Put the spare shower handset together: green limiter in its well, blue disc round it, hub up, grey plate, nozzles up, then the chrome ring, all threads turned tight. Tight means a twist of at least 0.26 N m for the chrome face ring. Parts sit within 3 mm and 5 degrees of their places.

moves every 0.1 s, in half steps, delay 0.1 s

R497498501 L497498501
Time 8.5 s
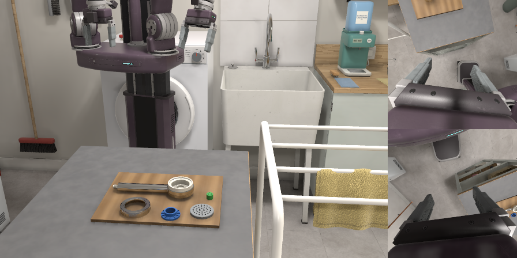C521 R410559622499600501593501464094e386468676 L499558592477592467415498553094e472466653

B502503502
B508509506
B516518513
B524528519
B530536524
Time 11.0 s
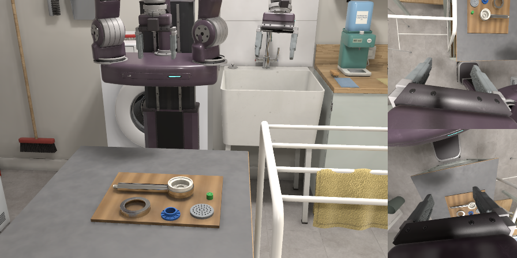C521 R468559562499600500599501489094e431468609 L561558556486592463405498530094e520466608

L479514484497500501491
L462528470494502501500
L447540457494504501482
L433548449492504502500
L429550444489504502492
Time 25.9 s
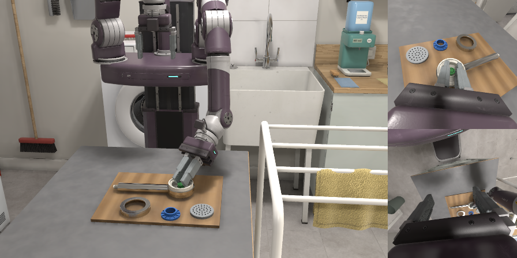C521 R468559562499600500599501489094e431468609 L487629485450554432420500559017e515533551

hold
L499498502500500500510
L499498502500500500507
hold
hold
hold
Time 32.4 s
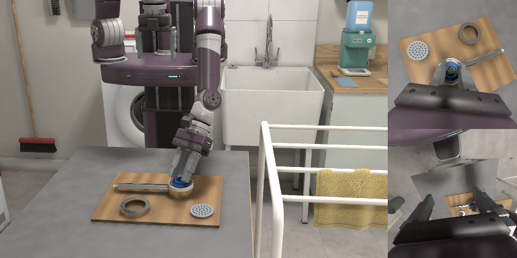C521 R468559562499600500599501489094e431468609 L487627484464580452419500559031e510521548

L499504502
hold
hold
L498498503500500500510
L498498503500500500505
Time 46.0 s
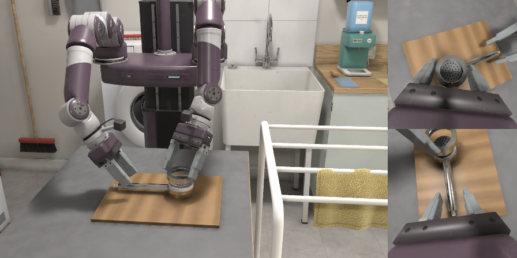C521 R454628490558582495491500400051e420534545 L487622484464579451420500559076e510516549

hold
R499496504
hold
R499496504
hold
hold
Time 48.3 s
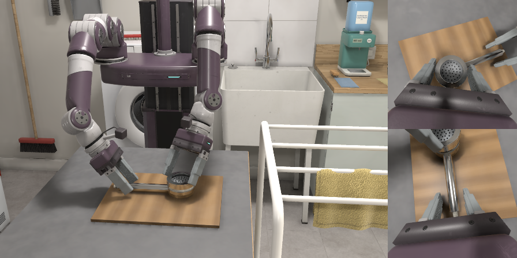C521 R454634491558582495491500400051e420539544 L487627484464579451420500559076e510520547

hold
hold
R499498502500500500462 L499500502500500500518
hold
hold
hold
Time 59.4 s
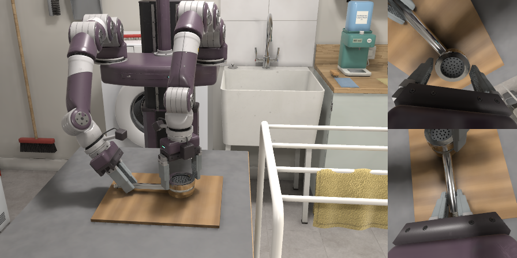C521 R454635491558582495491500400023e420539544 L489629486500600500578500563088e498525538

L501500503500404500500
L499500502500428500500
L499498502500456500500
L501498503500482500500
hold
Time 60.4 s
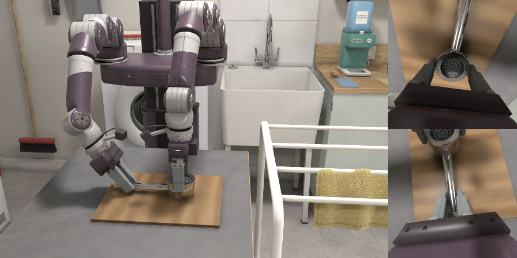C521 R454635491558582494491500400023e420539544 L489630486500600501511500599076e498525538

L499498502498512499500
L499498502498534499500
L499498502500560500500
L499498502499586502500
L499498502499602502500
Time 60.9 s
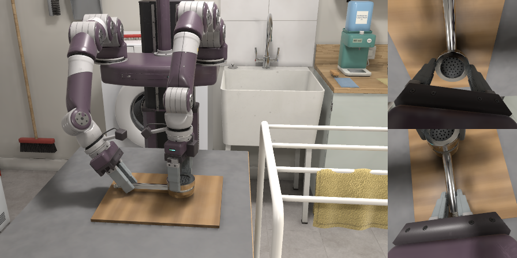C521 R454635491558582494490500400023e420539544 L489630486501600500543500590076e498526538

L499498502500608500500
L499498502502608501500
L501498503501608503500
L501498503499608502500
L501498503499606502500
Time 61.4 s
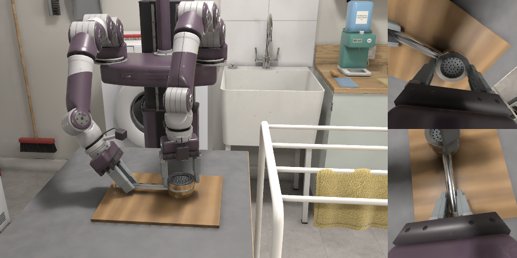C521 R454635491558582494491500400023e420539544 L488630486500600500600500510076e498526538

L501498503502606501500
L501498503502608501500
L501498503501606503500
L501498503501608503500
L501498503502608501500
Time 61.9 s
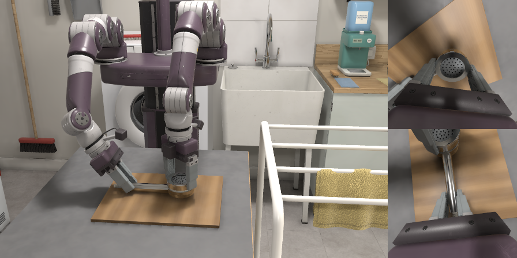C521 R454635491558582495490500400023e420539544 L488630486500600500561499420076e498526538

L502498501502608501500
L502498501502608501500
L502498501500608500500
L502498501500606500500
L502498501500608500500
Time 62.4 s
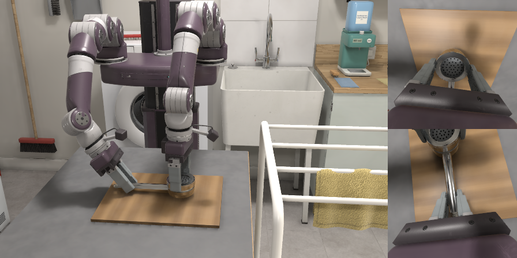C521 R454635491558582495490500400023e420539544 L488630486500600500463500407076e498526538

L502498501500606500500
L502498501500606500500
L502498501500596500500
L502498501500572500500
L502498501498546499500
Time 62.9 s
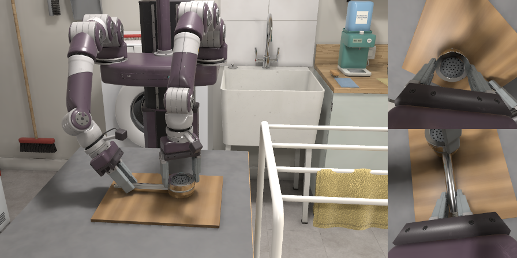C521 R454635491558582494490500401023e420539544 L488630486500600500403500476076e498526538

hold
hold
hold
L500498500501500498512
hold
hold
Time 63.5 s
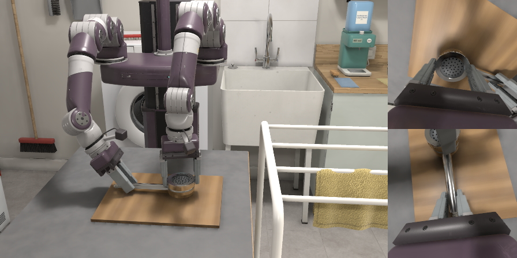C521 R454635491558582494490500400023e420539544 L488630486500600500401500490086e498526538

L501498503498500499500
L499496504498488499500
L499496504500466500500
L501498503500440500500
L502498501500414500500
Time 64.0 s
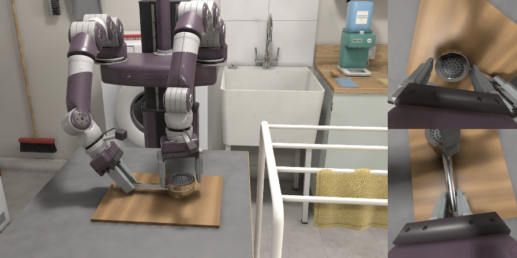C521 R454635491558582494491500400023e420539544 L488630486500600500402500478088e498526538

L499498502500398500500
L499498502498392499500
L501498503499392497500
L499498504500394500500
L501498503500394500500
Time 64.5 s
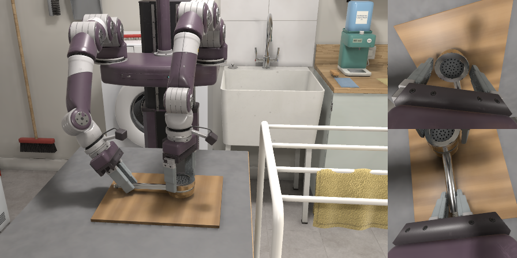C521 R454635491558582494491500400023e420539544 L489630486500600500460500408088e498526538

L501498503500392500500
L499498502500392500500
L499498502501392498500
L501498503501392498500
L501498503498394499500
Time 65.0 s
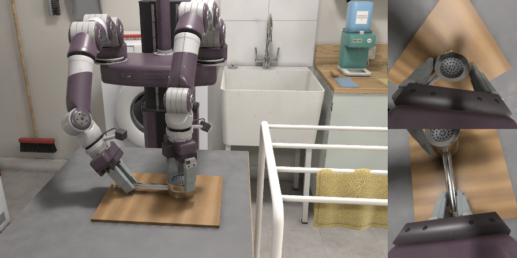C521 R454635491558582494491500400023e420539544 L489630486500600500558500418088e498526538

L501498503498392499500
L499496502500392500500
L499498502500394500500
L501498503500394500500
L499498504500394500500
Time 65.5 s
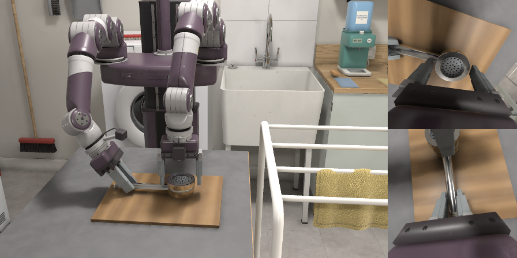C521 R454635491558582494491500400023e420539544 L489630486500600500600500507088e498526538

L501498503500392500500
L501498503498392499500
L501498503498392499500
L498498503500406500500
L499498502500428500500
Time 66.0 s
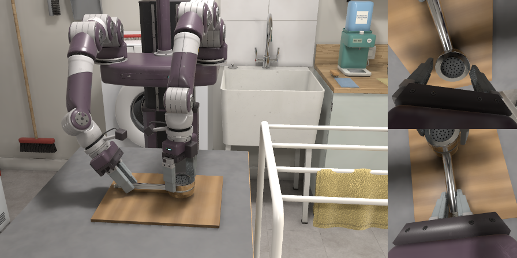C521 R454635491558582494491500400023e420539544 L489630486500600500546500589088e498526538

L501498503500456500500
L501498503500480500500
hold
hold
L501498503500502500479
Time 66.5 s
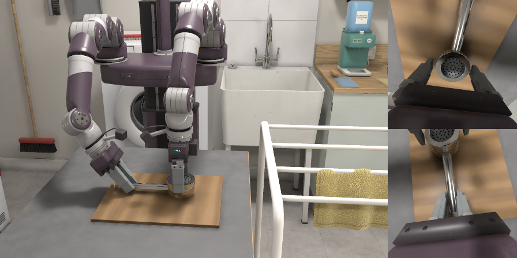C521 R454635491558582494491500400023e420539544 L489630486500600500509500600088e498526538

hold
hold
L499498502
L499498502500512500500
L499498502500534500500
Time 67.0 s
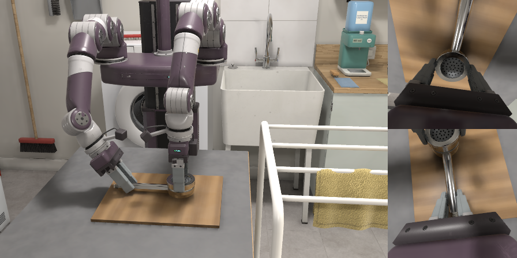C521 R454635491558582494490500400023e420539544 L489630486500600500510500599075e498526538

L499498502499560502500
L499498502499586502500
L499498502500602500500
L499498502500606500500
L501498503499608502500
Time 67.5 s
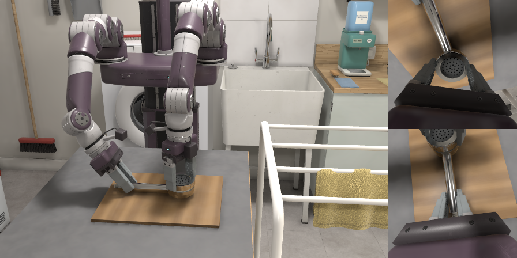C521 R454635491558582494490500400023e420539544 L489630486500600500568500574075e498526538

L501498503499608502500
L501498503500606500500
L501498503502606501500
L501498503502608501500
L501498503502608501500
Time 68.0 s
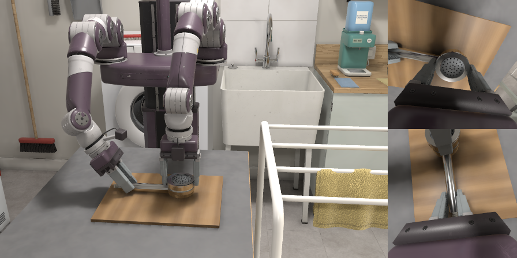C521 R454635491558582494490500400023e420539544 L488630486500600500598500481076e498526538

L501498503502608501500
L501498503501606503500
L501498503501608503500
L501498503500608500500
L501498503500606500500
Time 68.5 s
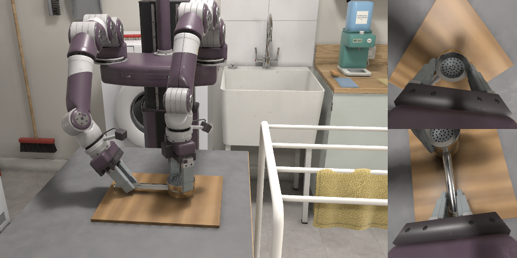C521 R454635491558582495490500400023e420539544 L488630486500600500534500406076e498526539

L502498501502606501500
L502498501500606500500
R501498503499498502500 L502498501500606500500
L502498501500608500500
L502498501500608500500
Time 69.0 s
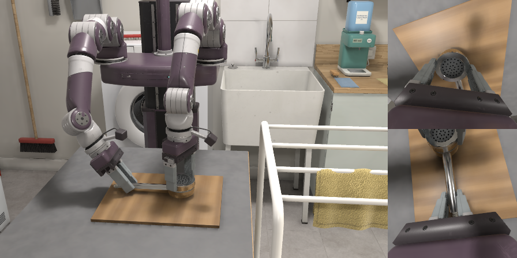C521 R454635491557582494490500400023e420539544 L488630486500600500438500422076e498527538

L501498503500596500500
L501498503498574499500
L501498503498546499500
hold
L500498500500504500500
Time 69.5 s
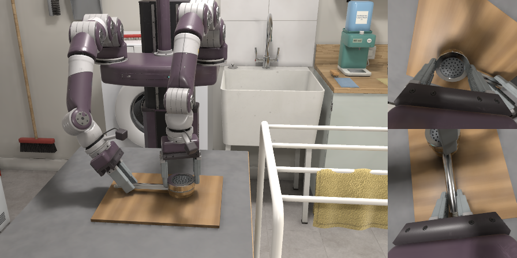C521 R454635491557582494490500400023e420539544 L489630486500600500401500487076e498527539

hold
hold
hold
L499498502498500499512
hold
hold
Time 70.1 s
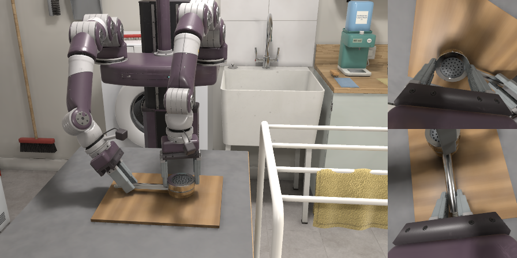C521 R454635491557582494490500400023e420539544 L489630486500600500401500489082e498527539

L501498503
L501498503500488500500
L501498503500466500500
L501498503500440500500
L501498503500414500500
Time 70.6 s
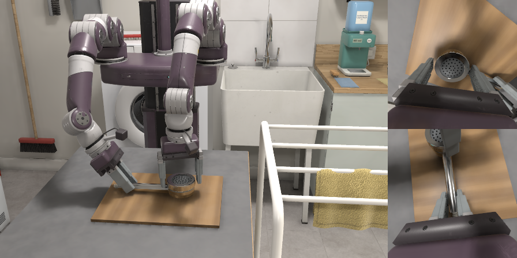C521 R454635491557582494490500400023e420539544 L488630486500600500403500478087e498527539

L501498503500398500500
L501498503501392498500
L501498503501394498500
L498498503498392499500
L498498503498392499500
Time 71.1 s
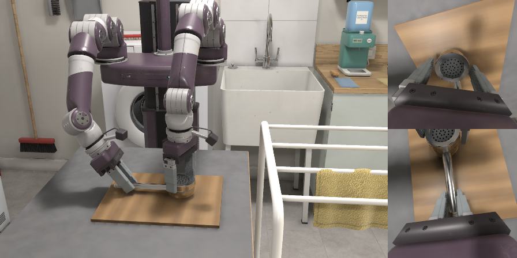C521 R454635491557582494490500400023e420539544 L489630486500600500460500408088e498527538

L501498503500394500500
L502496501500394500500
L501498503501392498500
L499498502501392498500
L499498502500394500500
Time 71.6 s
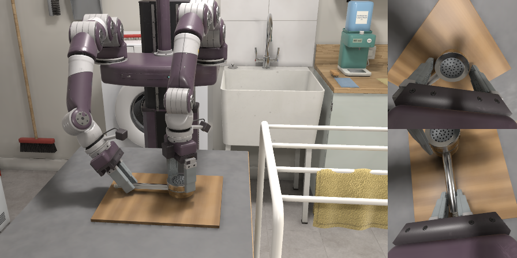C521 R454635491557582494490500400023e420539544 L489630486500600500558500419088e498527539

L501498503498394499500
L501498503498394499500
L499498504500392500500
L501498503500392500500
L501496503500392500500
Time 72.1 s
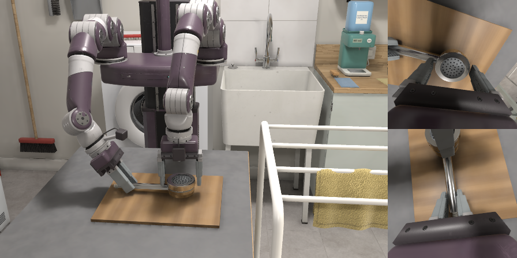C521 R454635491557582494491500400023e420539544 L488630486500600500600500507088e498527539

L499496502500394500500
L499498502498394499500
L501498503498392499500
L501498503500406500500
L501498503500428500500
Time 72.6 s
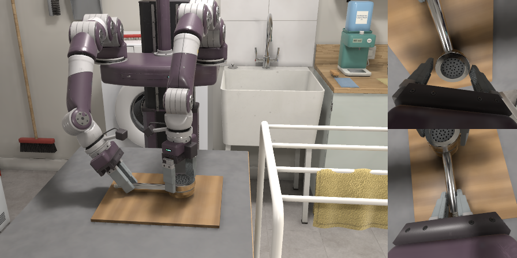C521 R454635491557582494491500400023e420539544 L489630486500600500545500589088e498527539

L501498503500454500500
hold
hold
L499498502498500499500
L499498502498500499479
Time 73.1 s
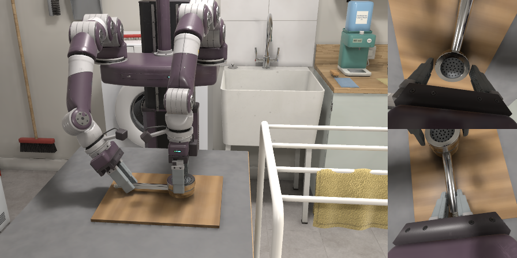C521 R454635491557582494491500400023e420539544 L489630486500600500510500599087e498527539

hold
hold
hold
L501498503500512500500
L501498503500532500500
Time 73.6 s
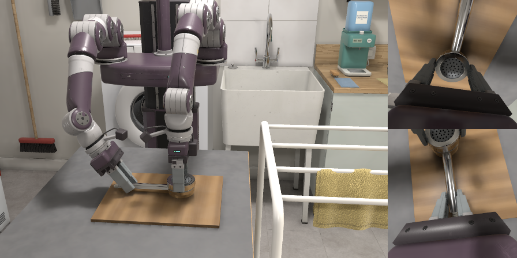C521 R454635491557582494490500400023e420539544 L488630486500600500510500600076e498527539

L501498503500558500500
L501498503500582500500
L501498503500596500500
L501498503502602501500
L499498502502604501500
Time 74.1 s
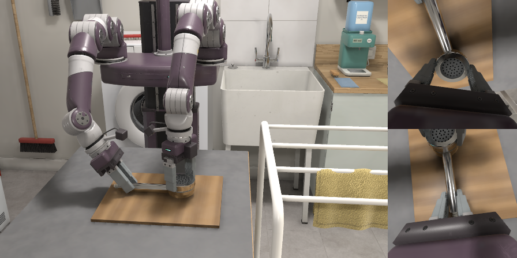C521 R454635491557582494490500400023e420539544 L489630486500600500565500576076e498527539

L499498502500602500500
L499498502499602502500
L499498502500602500500
L499498502500602500500
L499498502500604500500
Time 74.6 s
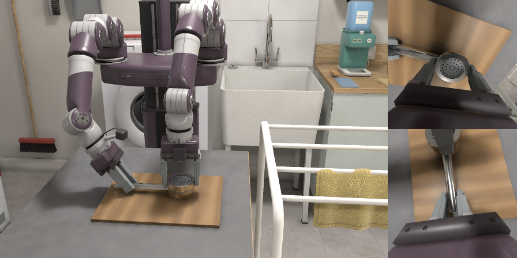C521 R454635491557582494490500400023e420539544 L489630486500600500599500489076e498527539

L499498502500602500500
L499498502500602500500
L499498502499602502500
L499498502499604502500
L499498502499602502500
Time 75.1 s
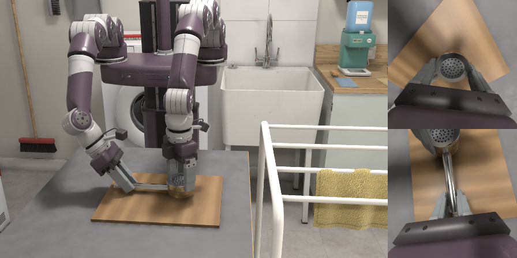C521 R454635491557582494490500400023e420539544 L489630486500600501546501411076e498527539

L499498502500602500500
L499498502498602499500
L499498502499602502500
L499498502499604502500
L501498503499602502500
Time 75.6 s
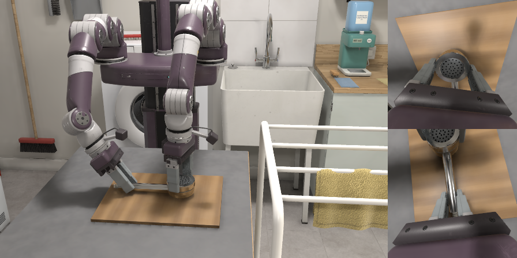C521 R454635491557582494490500400023e420539544 L489631486500600501451501413076e498528539

L501498503499584502500
L501498503499552502500
L501498503500528500500
hold
hold
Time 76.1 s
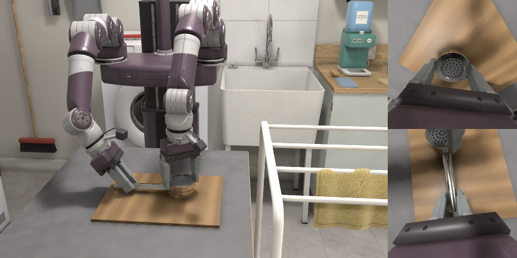C521 R454635491557582494490500400023e420539544 L489631486500600500409500458076e498528539

R499496502500498500527 L499498502500502500518
hold
Le499494494
R499498504 L501498503
L501496503
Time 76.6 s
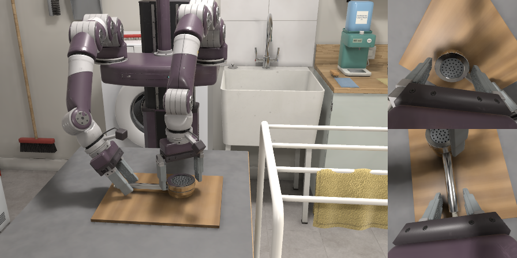C521 R454635491557582495491500400050e420539544 L488631486500600500408500460094e498527538

R501486503 L501484503
R499470502 L499470504497500501500
R492444504500500500503 L502452508494500501500
R482424505500500500515 L502438511489500502500
R464424507 L502444516478500504500
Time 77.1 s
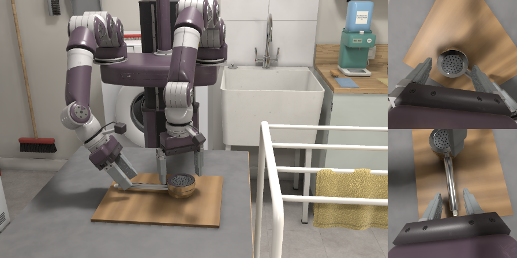C521 R453628491557582495491500400053e419533545 L489625487500600498408499460094e498521540

R450436507500500500505 L502460518470500506500
R455456506 L503466521465500506500
R469472503 L503466521465500506500
R486486503 L503468521467500507500
L505472518470500506500
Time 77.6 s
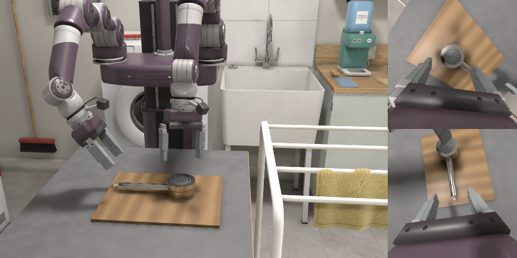C521 R443614493557582494490500400070e413521548 L489613491495595470409483463094e501503551

L506480513479500503500
L502486508487500501500
L499492504494500501500
hold
hold
